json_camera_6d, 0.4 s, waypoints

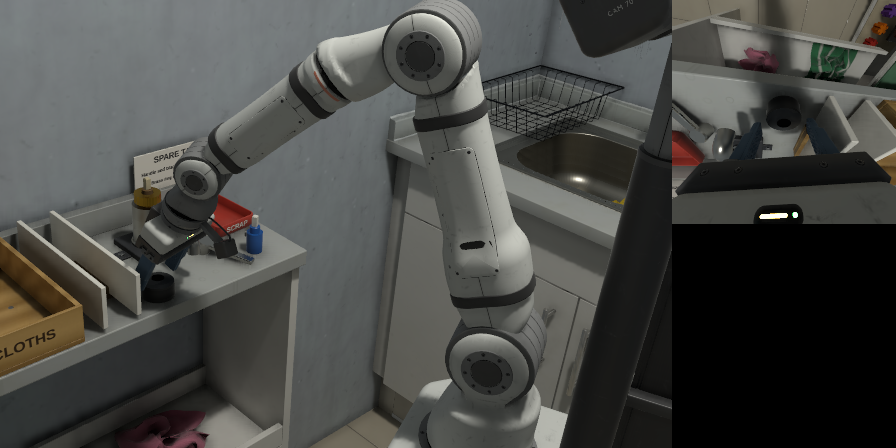R -276 73 1280, -43 67 61, -52 37 -77, 64. Camera 724, 7 -88 -47
{"arm": {"position": [-0.276, 0.073, 1.280], "rotation": [0.741, 0.645, -0.186, -0.517, 0.371, -0.771], "gripper": 0.064}}

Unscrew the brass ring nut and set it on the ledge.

{"arm": {"position": [-0.276, -0.002, 1.263], "rotation": [0.523, 0.697, -0.491, -0.763, 0.125, -0.635], "gripper": 0.054}}
